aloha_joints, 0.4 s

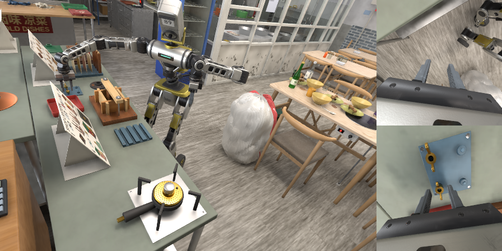R joints 78 66 -89 64 -90 79 -62, 466 -521 844, 0 0 -100, -85 52 0, 40. L joints 114 75 -95 122 -75 102 -22, 341 310 1031, 1 0 -100, -94 -34 -1, 42. Torso joints 383. Base. Camera 1343 666 1603, -77 -26 -58, -42 89 16
[1.988, 1.313, -1.654, 2.126, -1.312, 1.782, -0.383, 0.38, 1.363, 1.160, -1.558, 1.112, -1.564, 1.371, -1.076, 0.36, 0.383, 0.000, 0.000, 0.000]

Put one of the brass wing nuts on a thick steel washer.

[1.988, 1.313, -1.654, 2.126, -1.312, 1.782, -0.382, 0.38, 1.341, 1.154, -1.561, 1.101, -1.561, 1.345, -1.080, 0.36, 0.383, 0.000, 0.000, 0.000]
